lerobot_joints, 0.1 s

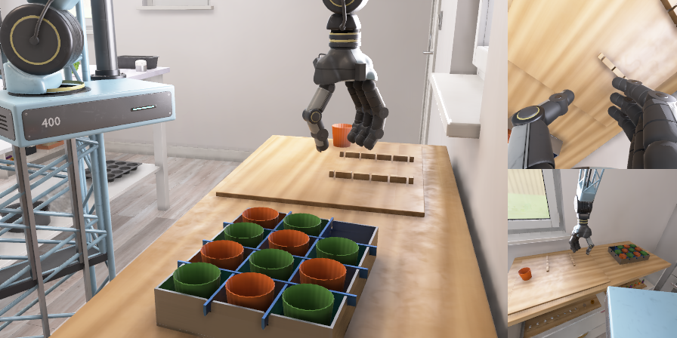R joints -52 29 -17 113 14 38 -41, 531 373 114, 1 2 -100, 40 92 2, 64, tips 0 -45 176, 30 42 178, 0 43 178, -30 43 178. Torso joints 544. Camera 1111 -466 356, -67 68 -29, 71 70 0
{"j1.pos": -51.9, "j2.pos": 29.0, "j3.pos": -16.9, "j4.pos": 113.3, "j5.pos": 14.1, "j6.pos": 38.2, "j7.pos": -40.6, "grip.pos": 42, "thumb_x.pos": 0.0, "thumb_y.pos": -44.8, "thumb_z.pos": 176.0, "index_x.pos": 30.3, "index_y.pos": 42.3, "index_z.pos": 177.8, "middle_x.pos": 0.0, "middle_y.pos": 42.7, "middle_z.pos": 177.9, "ring_x.pos": -30.3, "ring_y.pos": 42.7, "ring_z.pos": 177.9, "t1.pos": 544.2}

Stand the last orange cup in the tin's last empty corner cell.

{"j1.pos": -57.8, "j2.pos": 29.7, "j3.pos": -17.6, "j4.pos": 112.4, "j5.pos": 14.9, "j6.pos": 38.6, "j7.pos": -35.8, "grip.pos": 43, "thumb_x.pos": 0.0, "thumb_y.pos": -45.2, "thumb_z.pos": 176.1, "index_x.pos": 30.3, "index_y.pos": 42.7, "index_z.pos": 177.8, "middle_x.pos": 0.0, "middle_y.pos": 42.8, "middle_z.pos": 177.8, "ring_x.pos": -30.3, "ring_y.pos": 43.0, "ring_z.pos": 177.9, "t1.pos": 544.5}
